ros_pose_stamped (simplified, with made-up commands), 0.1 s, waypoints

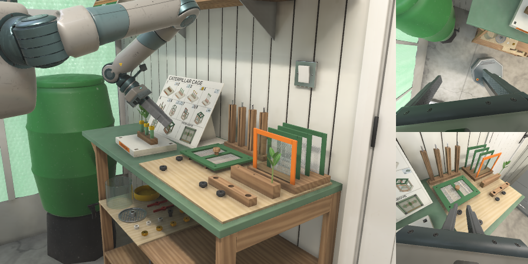R 514 -280 155, 28 -67 -69, -92 -39 1, 26. L 397 420 338, 0 0 -100, 0 -100 0, 128. Base. Camera -484 -1012 456, 83 50 -26, 52 -86 0
right_pose: {position: {x: 0.5143, y: -0.2798, z: 0.1548}, orientation: {x: 0.766, y: -0.506, z: 0.329, w: 0.221}}
right_gripper: {position: 0.0261}
left_pose: {position: {x: 0.3967, y: 0.4200, z: 0.3380}, orientation: {x: 1.000, y: 0.000, z: -0.001, w: 0.001}}
left_gripper: {position: 0.1280}
base: {forward: 0.0000, left: 0.0000, turn_left: 0.000}

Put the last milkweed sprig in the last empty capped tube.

right_pose: {position: {x: 0.4912, y: -0.4039, z: 0.1582}, orientation: {x: 0.710, y: -0.592, z: 0.275, w: 0.265}}
left_pose: {position: {x: 0.3966, y: 0.4204, z: 0.3382}, orientation: {x: 1.000, y: 0.000, z: -0.001, w: 0.000}}
base: {forward: 0.0000, left: -0.0002, turn_left: 0.001}
